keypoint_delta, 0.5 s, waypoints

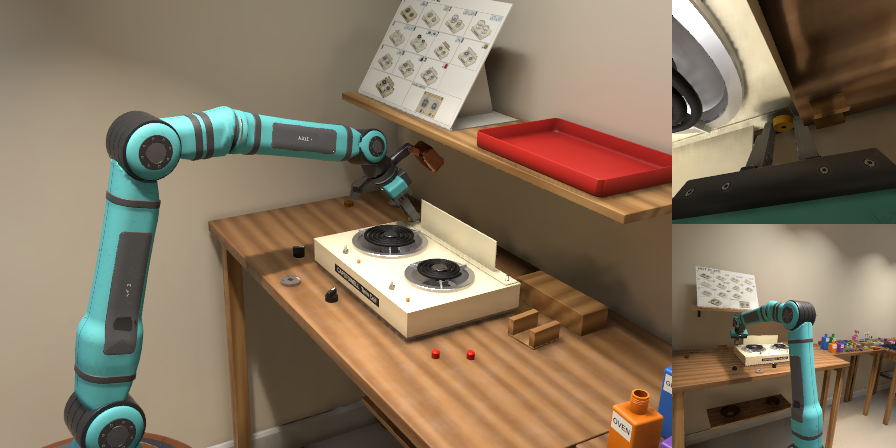R 183 733 1868, 53 83 17, -32 1 95, 26. Base. Camera 826, 0 38 93, 100 1 0

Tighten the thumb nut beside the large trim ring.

R500500500506500486495500514 B500500500
